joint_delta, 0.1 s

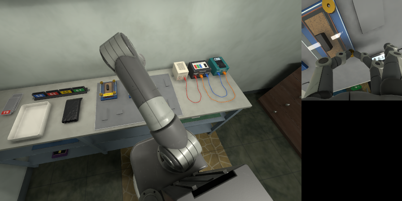R joints -21 54 -31 96 21 48 87, 628 -42 76, -3 -6 -100, -59 -80 6, 6, tips 0 -14 172, 30 101 174, 0 15 176, -30 98 175. Torso joints 859. Camera 4 131 894, 50 -20 -84, -36 -93 0

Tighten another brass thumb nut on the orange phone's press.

R499505501499501503504494t500510497i500503497m500475487r500502498
